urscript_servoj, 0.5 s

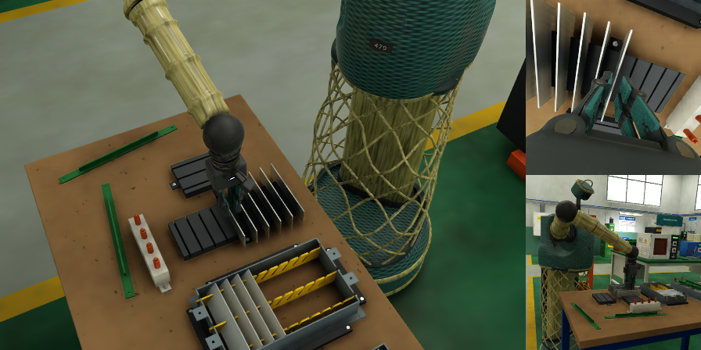R joints 112 41 52 112 97 62 9, 682 -175 83, 0 0 -100, 81 -58 0, 16. Torso joints 701. Base. Camera 1397 290 1166, -58 -30 -76, -46 89 0
servoj([1.9544, 0.7221, 0.9023, 1.9607, 1.6985, 1.0902, 0.1588])
rq_move(218)
set_torso([0.701])
set_base([0.000, 0.000, 0.0000])

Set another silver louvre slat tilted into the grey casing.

servoj([1.9286, 0.7140, 0.8942, 1.9519, 1.6819, 1.0777, 0.1732])
set_base([0.000, 0.000, -0.0001])
